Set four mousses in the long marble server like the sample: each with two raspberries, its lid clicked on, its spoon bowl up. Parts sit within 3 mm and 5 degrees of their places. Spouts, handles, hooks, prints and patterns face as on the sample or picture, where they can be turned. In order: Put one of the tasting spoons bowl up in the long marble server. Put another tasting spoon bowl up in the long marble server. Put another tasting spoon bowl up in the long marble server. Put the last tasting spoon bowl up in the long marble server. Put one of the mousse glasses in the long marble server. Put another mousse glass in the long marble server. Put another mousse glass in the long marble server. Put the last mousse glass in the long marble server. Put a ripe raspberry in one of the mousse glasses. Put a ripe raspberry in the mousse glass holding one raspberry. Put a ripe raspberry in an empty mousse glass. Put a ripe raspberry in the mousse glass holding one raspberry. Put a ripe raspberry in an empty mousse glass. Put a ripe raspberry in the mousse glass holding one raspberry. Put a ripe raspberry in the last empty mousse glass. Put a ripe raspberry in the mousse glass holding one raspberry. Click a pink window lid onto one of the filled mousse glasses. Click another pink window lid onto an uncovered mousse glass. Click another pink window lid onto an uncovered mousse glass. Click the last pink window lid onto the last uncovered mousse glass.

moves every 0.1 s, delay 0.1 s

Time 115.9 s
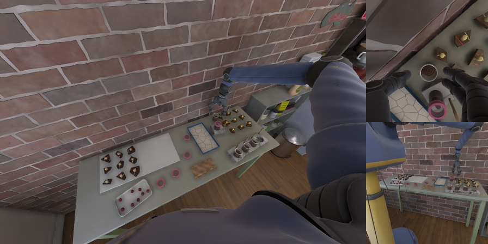C549 R568694448497600507595506468073t500451676i515547678m485547678e632561364

hold
hold
R500498498
hold
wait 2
R499509498t500508500i500492500m500492500
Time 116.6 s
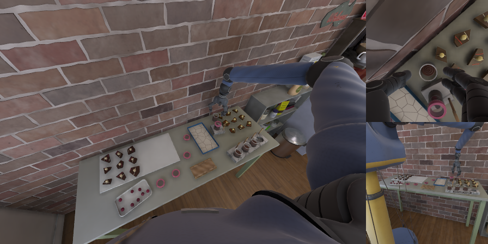C549 R569694448497600507595506468073t500451676i515547678m485547678e633561364

R500519498t500512500i500488500m500488500
R500521499t500512500i500488500m500488500
R499515500t500502500i500499500m500499500
R499508498t500504499i500497499m500497499
Rt500503500i500496500m500496500
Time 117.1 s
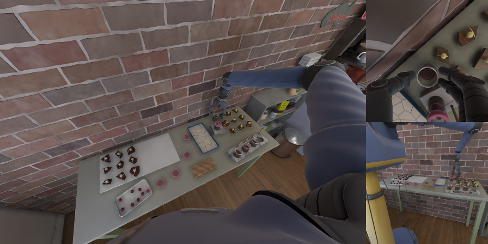C549 R569703448497600507595505468051t500463676i515537678m485537678e631565365

Rt500504500
Rt500504500i500496500m500495500
Rt500502499i500499499m500498499
Rt500507499i500496499m500495499
Rt500511497i500493498m500491497
Rm500491498
R499496499t500511497i500492498m500489497
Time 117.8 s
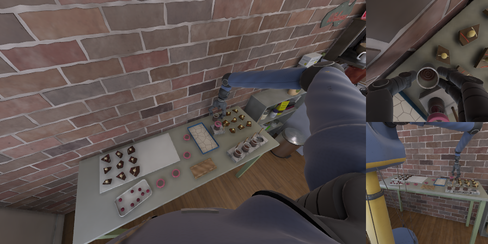C549 R569703448497600507595506468045t500466676i515532678m485534678e631566365

R499486499m500489498
R499472499i500492499
R499457498
R500447497e508475496
R508444492499503500500e513474493
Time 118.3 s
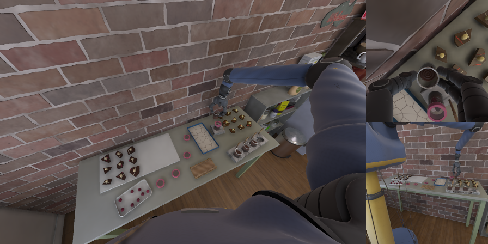C549 R569693448497600508595506468043t500467676i515531678m485534678e634561363

R518448486499505500500e521477485
R532466476499508500500
R544485467499511500500
R550496464499513500500
R550498464499513500500
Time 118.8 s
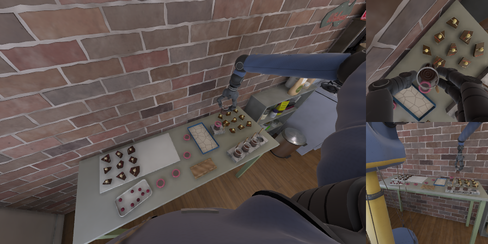C549 R583672438497600508590506457043t500467676i515531678m485534678e650550351

R549499463499512499500
R548498464499512499500
R547498465499513500500
R548498464500513500500e530501456
R549498464500512500500e528501456
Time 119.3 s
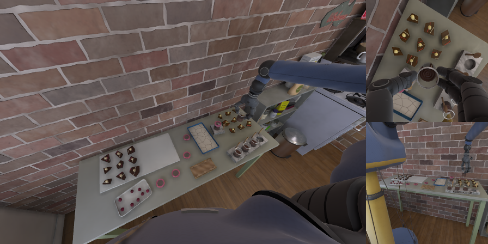C549 R610672420500600508577505436043t500467676i515531678m485534678e669552328

R549498464499512500500e525502457
R548499463499513500500
R548500464500513499500
R543511468500511499500
R535524473500509500500
